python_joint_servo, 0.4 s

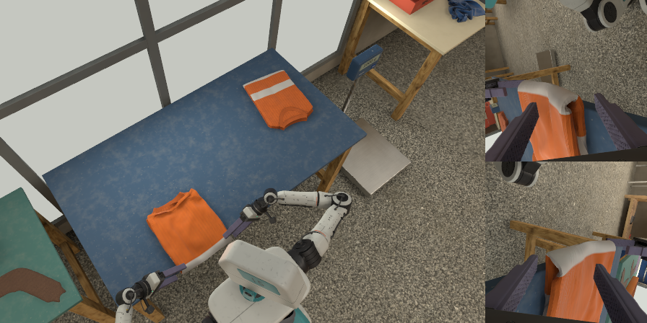R joints 37 72 -53 124 -64 49 -150, 351 -114 40, 3 82 -57, 1 57 82, 84. L joints 23 73 -35 117 -58 61 -161, 353 167 40, -2 -82 -58, 1 58 -82, 84. Torso joints 270. Base. Camera -83 217 1684, 37 -32 -87, -62 -79 3
right.servo_j([0.648, 1.258, -0.920, 2.158, -1.124, 0.861, -2.621])
right.gripper.move(0.084)
left.servo_j([0.395, 1.282, -0.604, 2.039, -1.008, 1.068, -2.812])
left.gripper.move(0.084)
torso.move(0.270)
base.move(0.000, 0.000, 0.000)

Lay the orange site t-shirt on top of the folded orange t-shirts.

right.servo_j([0.648, 1.197, -0.956, 2.158, -1.213, 0.831, -2.564])
left.servo_j([0.403, 1.226, -0.641, 2.055, -1.083, 1.037, -2.766])
